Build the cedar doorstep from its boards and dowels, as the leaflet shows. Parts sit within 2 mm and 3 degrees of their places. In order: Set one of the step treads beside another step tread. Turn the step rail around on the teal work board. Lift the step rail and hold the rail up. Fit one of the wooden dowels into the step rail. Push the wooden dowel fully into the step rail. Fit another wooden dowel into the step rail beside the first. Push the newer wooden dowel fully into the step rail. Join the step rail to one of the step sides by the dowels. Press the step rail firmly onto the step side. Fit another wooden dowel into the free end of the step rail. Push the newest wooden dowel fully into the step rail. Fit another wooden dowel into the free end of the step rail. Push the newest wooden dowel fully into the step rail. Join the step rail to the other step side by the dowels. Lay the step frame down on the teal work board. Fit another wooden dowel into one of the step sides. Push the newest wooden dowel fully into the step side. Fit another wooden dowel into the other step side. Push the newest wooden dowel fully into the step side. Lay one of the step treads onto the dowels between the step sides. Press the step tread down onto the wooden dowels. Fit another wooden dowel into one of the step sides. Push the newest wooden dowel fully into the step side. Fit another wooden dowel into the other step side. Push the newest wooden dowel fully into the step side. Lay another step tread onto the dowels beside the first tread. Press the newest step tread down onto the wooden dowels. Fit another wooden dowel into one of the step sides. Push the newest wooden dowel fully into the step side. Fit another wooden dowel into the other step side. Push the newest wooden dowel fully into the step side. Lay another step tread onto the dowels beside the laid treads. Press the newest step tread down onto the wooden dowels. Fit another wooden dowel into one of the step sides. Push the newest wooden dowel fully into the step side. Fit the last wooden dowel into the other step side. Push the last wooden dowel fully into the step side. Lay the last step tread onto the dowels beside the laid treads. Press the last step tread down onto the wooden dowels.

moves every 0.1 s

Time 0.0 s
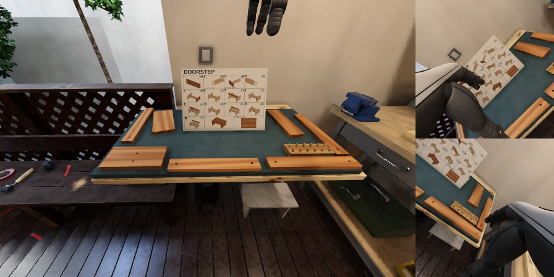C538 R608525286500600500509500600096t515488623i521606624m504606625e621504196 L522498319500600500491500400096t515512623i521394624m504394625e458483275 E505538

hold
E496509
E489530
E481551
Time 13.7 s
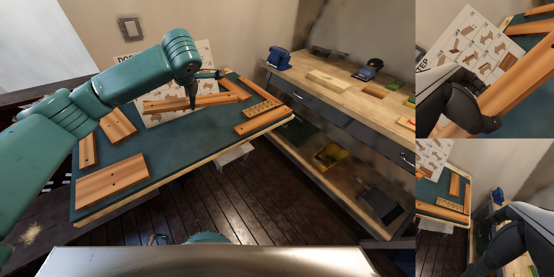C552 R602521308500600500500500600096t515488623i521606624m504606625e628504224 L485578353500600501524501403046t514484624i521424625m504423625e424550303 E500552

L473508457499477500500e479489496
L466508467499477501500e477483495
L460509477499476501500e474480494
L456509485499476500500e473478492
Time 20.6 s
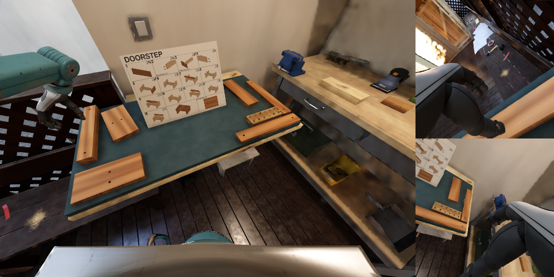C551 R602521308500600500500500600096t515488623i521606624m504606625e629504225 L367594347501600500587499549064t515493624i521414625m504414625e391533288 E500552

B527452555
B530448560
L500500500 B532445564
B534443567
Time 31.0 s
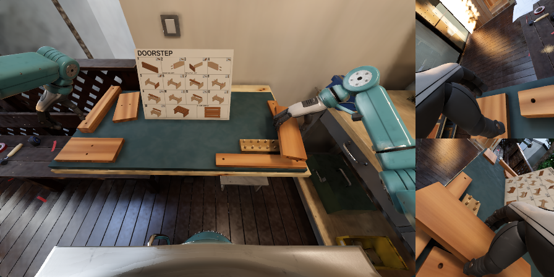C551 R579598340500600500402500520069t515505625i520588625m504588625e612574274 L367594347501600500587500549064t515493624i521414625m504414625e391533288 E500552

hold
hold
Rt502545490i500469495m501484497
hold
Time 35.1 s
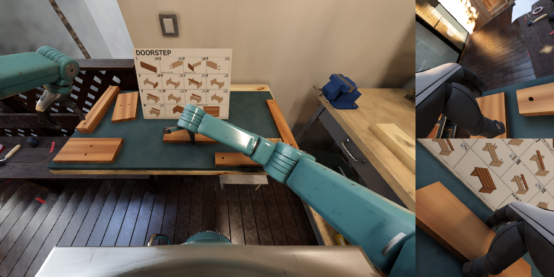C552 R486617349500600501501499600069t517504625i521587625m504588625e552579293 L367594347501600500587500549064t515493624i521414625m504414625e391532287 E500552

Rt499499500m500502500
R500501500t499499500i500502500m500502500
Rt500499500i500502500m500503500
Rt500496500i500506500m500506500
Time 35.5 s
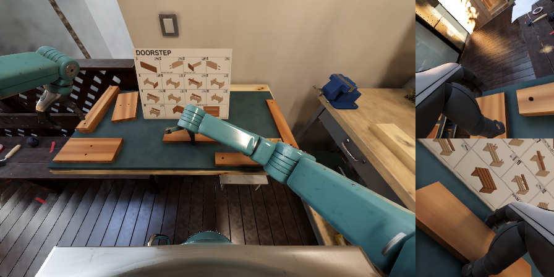C552 R486617349500600501500499600075t516501624i521590625m504590625e552579293 L367594347501600500587500549064t515493624i521414625m504414625e391533288 E500552

Rt499492500i500508500m500511500
Rt499495500m500512500
Rm500510500
Rt500501500
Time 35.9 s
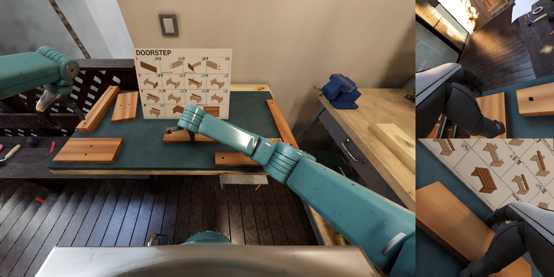C552 R486617349500600501500499600091t515495624i521598625m504602625e552579293 L367594347501600500587500549064t515493624i521414625m504414625e391532287 E500552

R500500500t500501500m501500500
Rt500505501i500496501m500497500
Rt500513502i500491502m500494501
R500499500t500521502i500487502m500492501
Rt500517501
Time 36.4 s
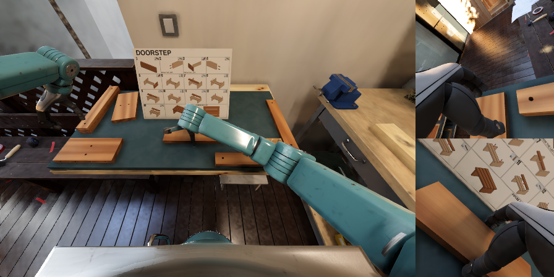C552 R486617349500600501500499600076t515503626i521591627m504598626e552579293 L367594347501600500587500549064t515493624i521414625m504414625e391532288 E500552

R500498500t500510500i500494500
R500490501t500501500i500499500m500501500
R500480501t501492499i500503499m500504500
R499469500e500484510
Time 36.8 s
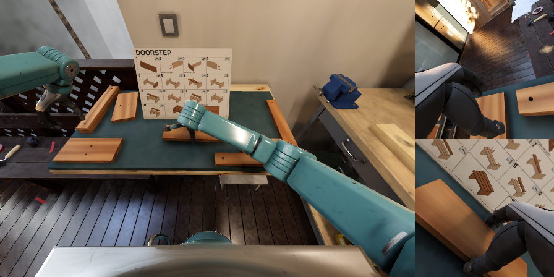C552 R486613349500600501500499600076t515504626i521592627m504596626e552578294 L367594347501600500587500549064t515493624i521414625m504414625e391532287 E500552

R501461499e503476514
R507460498t500495499i500505499m500500499e509477513
R515463497500498500500
R530471494499495500500
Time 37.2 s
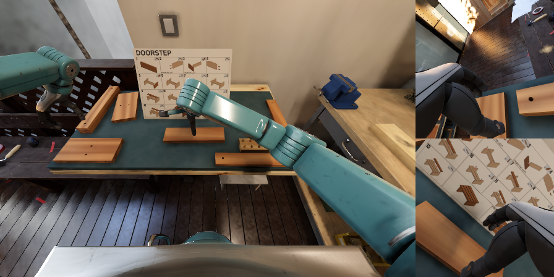C552 R489597348499600501499499600086t515497625i522597625m504598625e556570299 L367594347501600500587500549064t515493624i521414625m504414625e391533288 E500552

R544478491499493500500e549490504
R555484487500492499500e561490499
R560485486500491499500e563494491
R561485485499490500500e562496483
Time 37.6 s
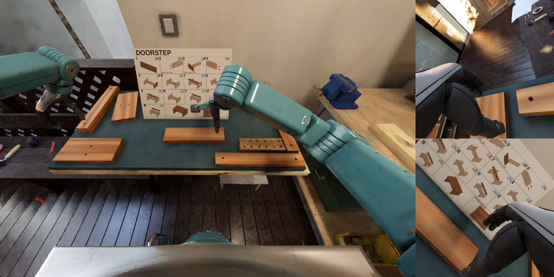C552 R510588343500600501487499599087t515496624i522598625m504598625e579567298 L367594347501600500587500549064t515493624i521414625m504414625e391532287 E500552

R562485486499490500500e561494477
R562485486499490500500e559492472
R562486485499491499500e557489467
R562485486499491499500e554487462
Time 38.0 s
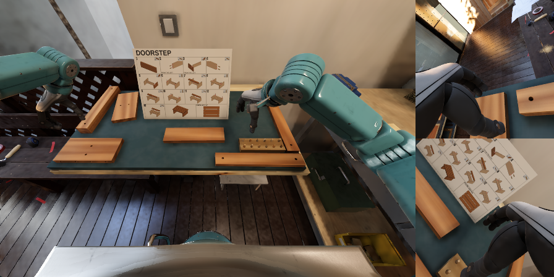C552 R533582338499600501475499597087t515496624i522598625m504598625e605563286 L367594347501600500587500549064t515493624i521414625m504414625e391533288 E500552

R561485486499491500500e548488458
R556486487499491500500
R548488489499492500500
R536491492500494500500
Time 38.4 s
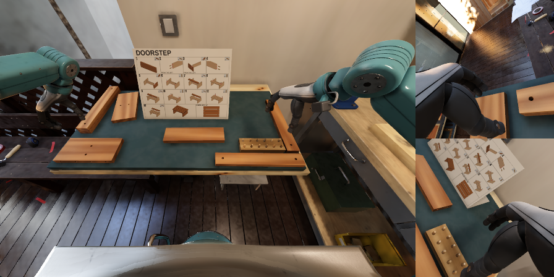C552 R561576331500600500461500592087t515496624i522598625m504598625e623557268 L367594347501600500587500549064t515493624i521414625m504414625e391533288 E500552

R524494495500497500500
R512497498
R504499500
hold
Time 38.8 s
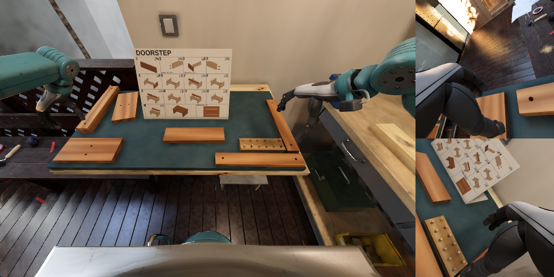C552 R567574330500600500458499591087t515496624i522598625m504598625e627554262 L367594347501600500587500549064t515493624i521414625m504414625e391532287 E500552

hold
L502500501500501500500
L510503504498506499500
R500500500500499500500 L526507510496514498500
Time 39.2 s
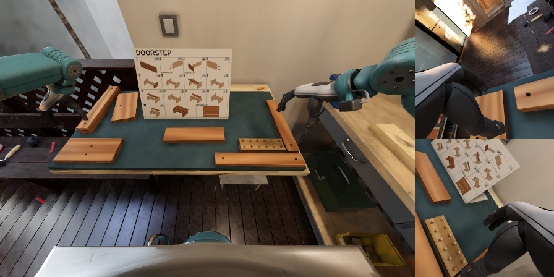C552 R567574330500600500458500591087t515496624i522598625m504598625e627554263 L370595348502600498590500544064t515493624i521414625m504414625e391533288 E500552

L544511517494523497500e511510510
L563514521492532496500e515516512
L580517521490540495500e520520514
R500500500 L595517518490547495500e523523514
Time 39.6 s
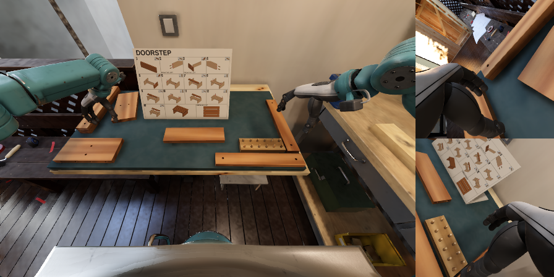C552 R567574330500600500457500590087t515496624i522598625m504598625e627554262 L394600355503599486600497503064t515493624i521414625m504414625e398538293 E500552

L605514513492551494500e526527514
L611507506494553493500e528530512
L611499499498553493500e529533509
L606491492501550493500e529534506
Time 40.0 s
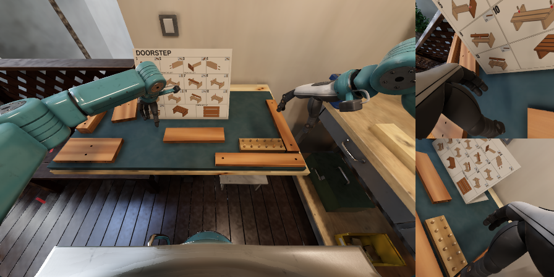C552 R567574330500600500457500590087t515496624i522598625m504598625e627554262 L446603357495597478566486426064t515493624i521414625m504414625e410551298 E500552

L595483487505545493500e528534502
L580476485507539493500e526532499
L562473485509532493500e524529497
L546473487509525493500e520526495
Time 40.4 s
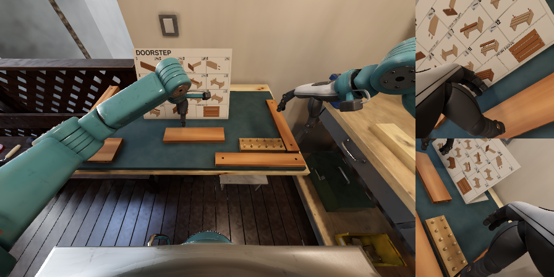C552 R567574330500600500457500590087t515496624i522598625m504598625e627554263 L476594352495599490521491403064t515493624i521414625m504414625e422564299 E500552

L532476490508518494500e516520495
L520482493506511496500e512514496
L511490496504506498500e507508497
Le503504499
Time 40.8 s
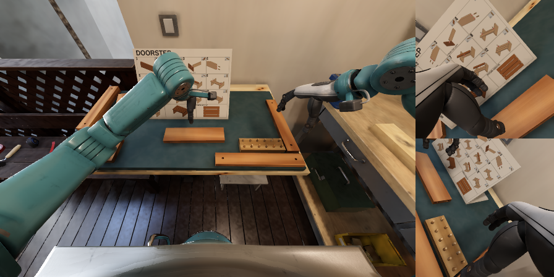C552 R567574330500600500457500590087t515496624i522598625m504598625e627554262 L486586349500600500501500400064t515493624i521414625m504414625e427571297 E500552

L501499500
hold
L500500500
L500502499t500502500i500498500m500498500
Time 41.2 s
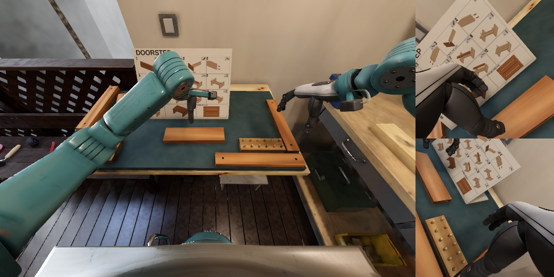C552 R567574330500600500457500590087t515496624i522598625m504598625e627554262 L486586349500600500501500400064t515493624i521414625m504414625e427571297 E500552

L498510500t500508500i500492500m500492500
L497521500t500512500i500488500m500488500
L496534500
L495541500
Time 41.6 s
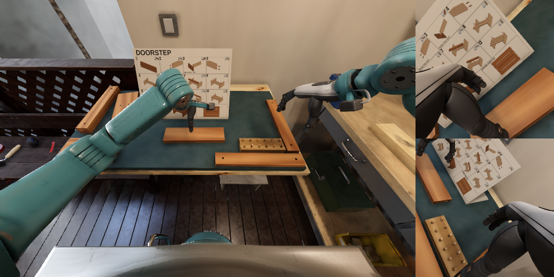C552 R567574330500600500457500590087t515496624i522598625m504598625e627554262 L485594349500600500501500400085t515503624i521403625m504403625e425575294 E500552

L495537500
L497527500
L498514500
L499505500
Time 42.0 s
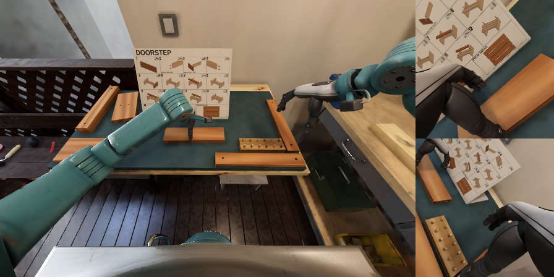C552 R567574330500600500457500590087t515496624i522598625m504598625e627554262 L483606349500600500501500400088t515505624i521402625m504402625e423581290 E500552

hold
hold
hold
L500508500
L500517500
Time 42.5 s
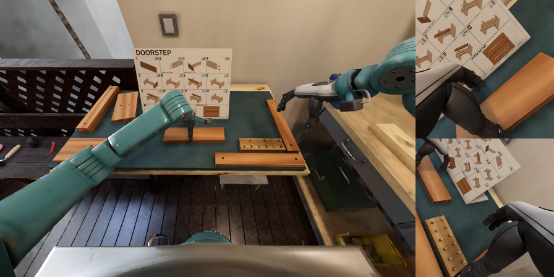C552 R567574330500600500457500590087t515496624i522598625m504598625e627554262 L483608349500600500501500400089t515505624i521402625m504402625e423581289 E500552

L499520500
L500517500
L500515500
L500513500
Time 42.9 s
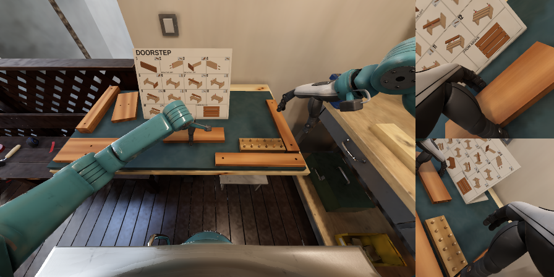C552 R567574330500600500457500590087t515496624i522598625m504598625e627554262 L483616349500600500501500400088t515505624i521402625m504402625e423584287 E500552

L500507500
hold
L500500500
hold
Lt500497500i500503500m500503500
Lt500491500i500509500m500509500
Lt500488500i500512500m500512500
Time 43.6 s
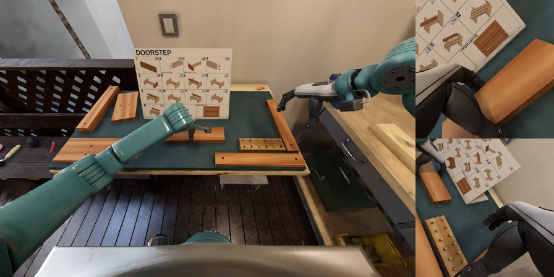C552 R567574330500600500457500590087t515496624i522598625m504598625e627554262 L483617349500600500501500400082t515502625i521405625m504405625e423585286 E500552

Lt500489500i500512500m500512500
Lt500497500i500501500m500504500
Lt500484500i500509500m500503499
Lt501466497i500519499m501508499
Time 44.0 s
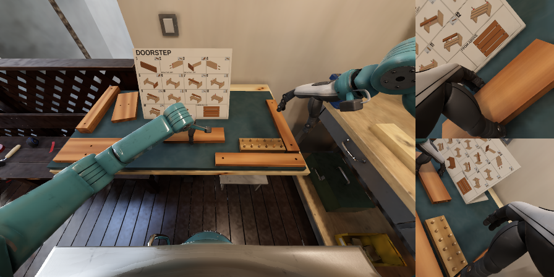C552 R567574330500600500457500590087t515496624i522598625m504598625e627554262 L483617349500600500501500400071t515496624i521411625m504411625e423585286 E500552

Lt503454492i499528497m501514498
hold
Lt503455491i499531496m500517498
Lt503455490
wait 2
Ri499500500m500499500
Rt500498500i498502500m500488499
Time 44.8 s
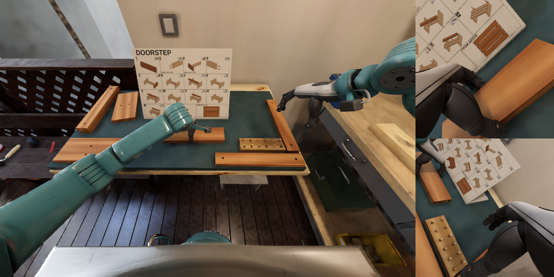C552 R567574330500600500457500590087t515496624i521598625m504598625e627554262 L483617349500600500501500400068t515495625i521411625m504411625e423585286 E500552

Rt500495499i496505499m500461484
Rt500493499i495506499m501449461
Rt500494499i496505499m502462454
Rm502484466
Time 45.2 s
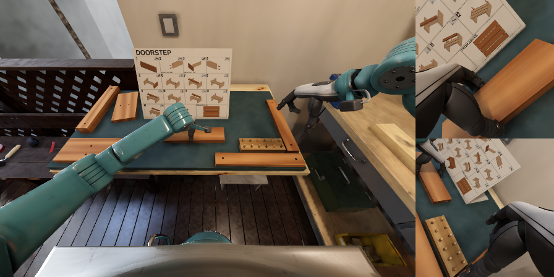C552 R567574330500600500457500590072t515489623i516605624m505547590e627554262 L483617349500600500501500400068t515494625i521411625m504411625e423585286 E500552

hold
Rm500499495
hold
R494500500t500505501i500495501 L500495500501500500500
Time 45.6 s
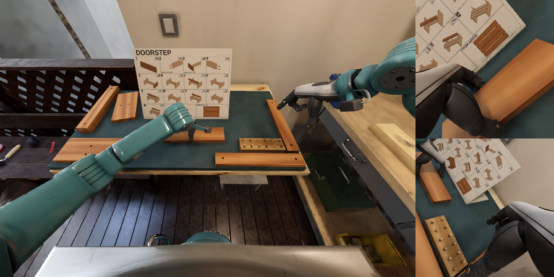C552 R567574330500600500457500590072t515488623i516606624m506544575e627554262 L483617349500600500501500400068t515494625i521411625m504411625e423585286 E500552

R484500500t500511501i500489501 L500485500e498492505
R470500501t500515501i500488501 L501473500502502502500
R457500502t500513500i500487500 L502465499505505505500
R451502502t500512500i500487500 L503466498508508509500
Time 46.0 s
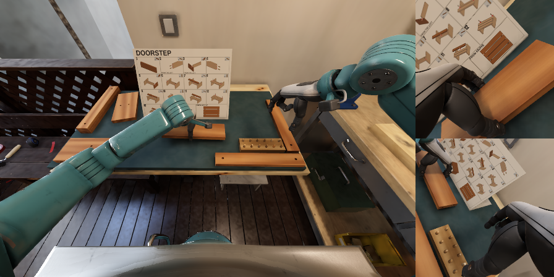C552 R555574330500600500457500590051t516502624i516592625m506543575e620558272 L484607349496600504497504400068t515495625i521412625m504411625e422581289 E500552

R452504501t500513500i500487500 L503472498511511512500
R462508500t500514500i500487500 L504476497513514515500
R476512500t500512500i500488500 L504476497515516517500
R488512500t500510500i500488500 L504476497516516518500
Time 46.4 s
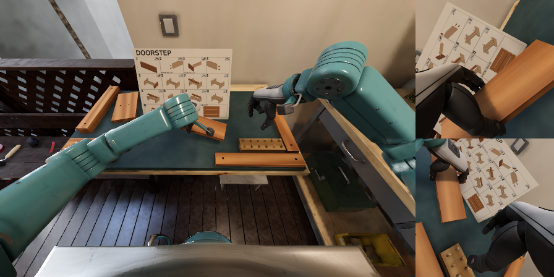C552 R539577331500600500457500591027t515517624i516576625m506543575e610562282 L485596349478594525475520405068t515495625i521412625m504411625e421575293 E500552

R495506500500500500500t500508500i500489500 L504476496516516518500
Rt500509500i500490500 L504477496516516517500
R500500500t500509500i500496500 L504479497515516517500e490483506
Rt500503500i500497500 L503483497515516518500e489483505
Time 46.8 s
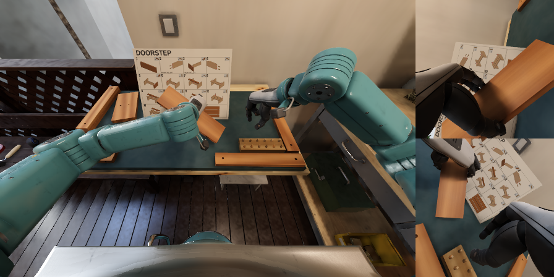C552 R538579331500600500458500591011t515527625i516564625m506543574e609563283 L486585348465577553447531421068t515495625i521412625m504411625e418569295 E500552

Rt500504500 L503487496516516518500
Rt501508498i501490498m500500499 L502493496516516517500
Rt500501500i500499500m501500500 L502498497516516517500
Rt500508498i501492498m500500499 L502501498516516518500
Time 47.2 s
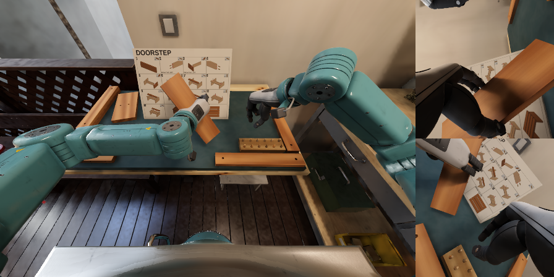C552 R538579331500600500457500591003t516533624i516559625m506543574e609563283 L486581348463555575425531441068t515495625i521412625m504411625e412565295 E500552

Rt499498501i499504501m500500501 L502503498515516518500
L501503498515516518500
L500503498516517517500e481490494
L500503498515516516500
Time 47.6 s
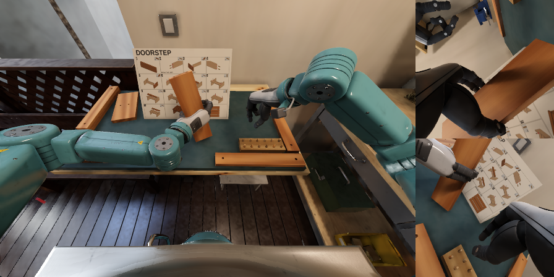C552 R538579331500600500457500591005t515532624i516561625m506543575e609563283 L488581348475522594406517471068t516495625i521412625m504411625e405562293 E500552

Rt500499500m500500499 L500503498513514515500
L500502499511511513500
L500501500508508509500
L500501500504505505500
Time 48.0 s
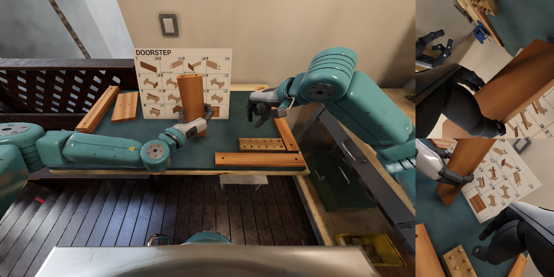C552 R538579331500600500457500591006t515532624i516562625m506544574e609563283 L488581347489503599401503488068t516495625i521412625m504411625e400559290 E500552

hold
hold
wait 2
L500499500
L500498501501500500500
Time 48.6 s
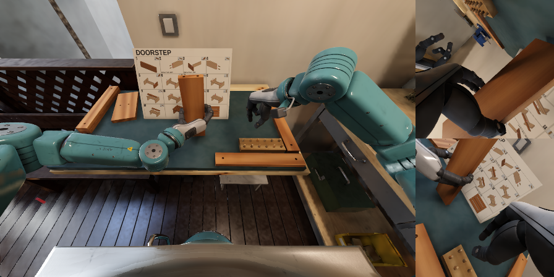C552 R538579331500600500457500591007t515531624i516562625m506544574e609563283 L488581347491501600400500491068t516495625i521412625m504411625e399559290 E500552

hold
hold
hold
R500509500 L500507499
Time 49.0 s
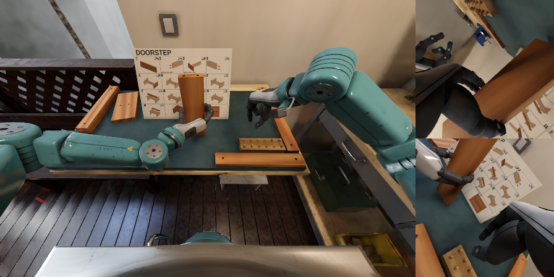C552 R538579331500600500457500591007t515531624i516562625m506544574e609563283 L488581347492500600400500492068t516495625i521412625m504411625e399559290 E500552

R501519499 L500513499
R501526499 L500513500
R501529499 L500509500
R500531499 L500505500
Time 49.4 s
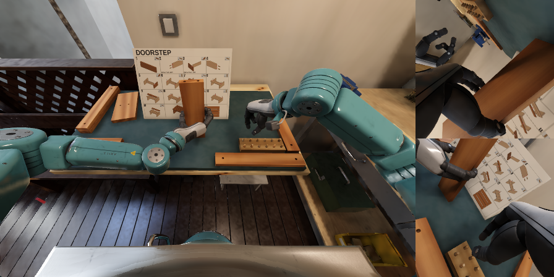C552 R538589330500600500457500591007t515531624i516562625m506544574e610568279 L488585347491500600400500491068t515495625i521412625m504411625e400562289 E500552

R500531499 Le502498501
R501531499
R501531499
R500526499
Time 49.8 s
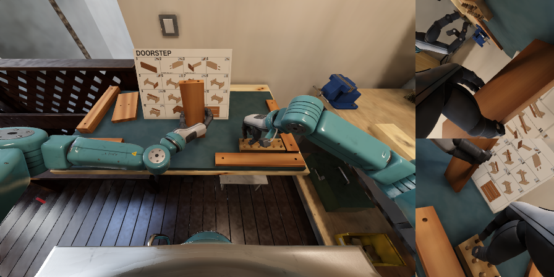C551 R538603330500600500457500590007t515531624i516562625m506544574e611573274 L488586348492499600400501492068t514495625i520412625m503411625e400562290 E500552

R500519500
R500510500
L500503500
hold
hold
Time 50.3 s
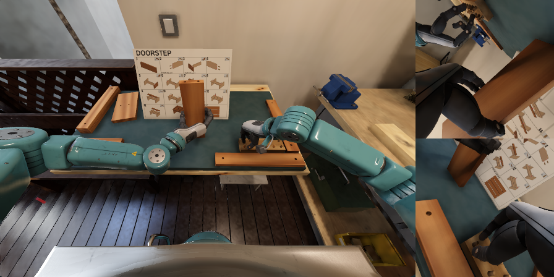C551 R538608330500600500457500590007t515531624i516562625m506544574e611575272 L488586348492499600400501492068t514495625i520412625m503411625e400562290 E500552

Lt505455490
hold
R501500501
hold
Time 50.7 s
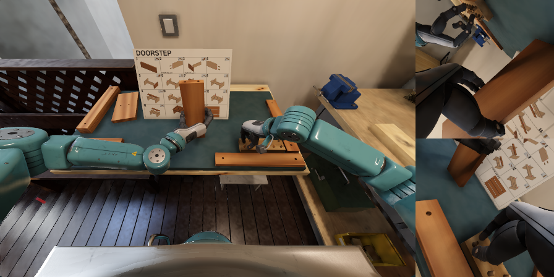C551 R539608330500600500457500590007t515531624i516562625m506544574e611575272 L488586348492499600400501492068t514495625i520412625m503411625e400562290 E500552

R500500501
hold
hold
R499505503
R498510506
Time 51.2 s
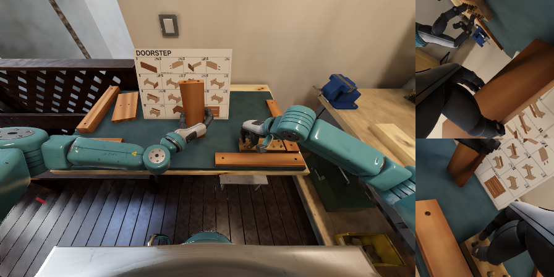C551 R538608330500600500457500591007t515531624i516562625m506544574e611575272 L488586348492499600400501492068t514495625i520412625m503411625e400562290 E500552

R498513505500501500500
R499512502
R500507500
hold
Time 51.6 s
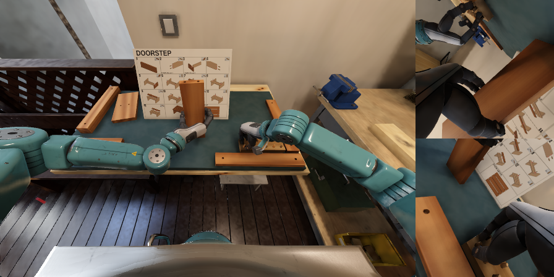C551 R538612332500600501458499591006t515531624i516561625m506544574e610577272 L488586348492499600400501492068t514495625i520412625m503411625e400562290 E500552

Lt506455490
hold
Ri499502500
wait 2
R501502499
R501500499t500503500i500499501
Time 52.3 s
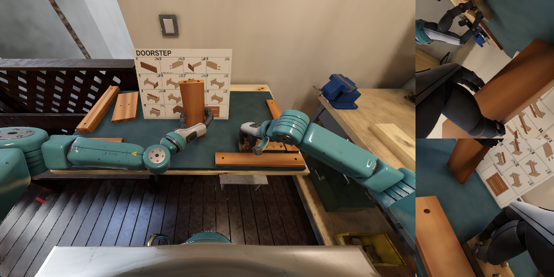C551 R538612331500600500458500591007t515532624i515562625m506544574e610577272 L488586348492499600400500492068t515495625i520412625m503411625e400562290 E500552

Rt500505500i500497500
R501500500i500495500
Rt500505500i501493500
Rt500504500
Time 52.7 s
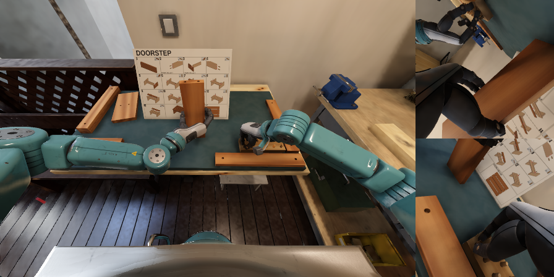C551 R538612331500600500458500591000t515537624i516558626m506543574e610577272 L488586348492499600400500492068t515495625i520412625m503411625e400562290 E500552

Rt500504500i501494500
Rt501502499i501496498
Rt501506498i501492497m500500498
Rt501507497i501492497m500500497
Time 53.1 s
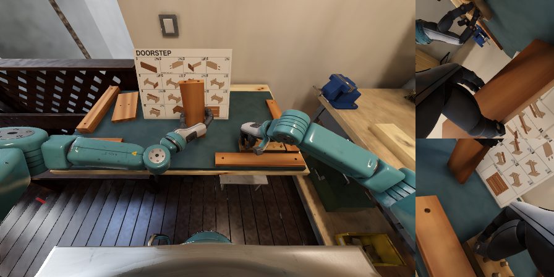C551 R538612331500600500458500591000t515537625i516556626m506544573e610577272 L488586348492499600400500492068t515495625i520412625m503411625e400562290 E500552

Rt500509497m500500497
Rm500500497
Rm500500497
Rt501508498m500500497
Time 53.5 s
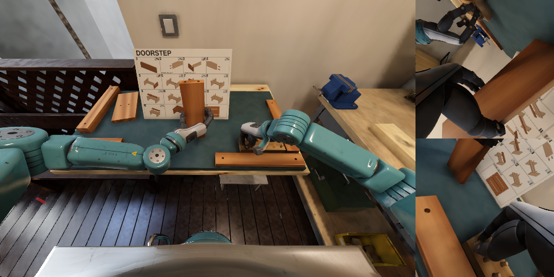C551 R538612331500600500458500591000t515538624i516556626m506544569e610577272 L488586348492499600400500492068t515495625i520412625m503411625e400562290 E500552

hold
Ri501492497m500500497
R500499501
R500495501
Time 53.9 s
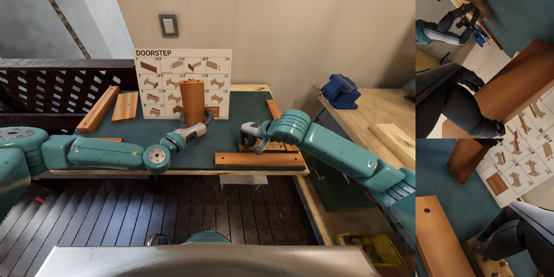C551 R538612331500600500458500591000t515538624i516556626m506544567e610577272 L488586348492499600400500492068t515495625i520412625m503411625e400562290 E500552

R500492500m500500497
R500490500
R500490500
R499489500
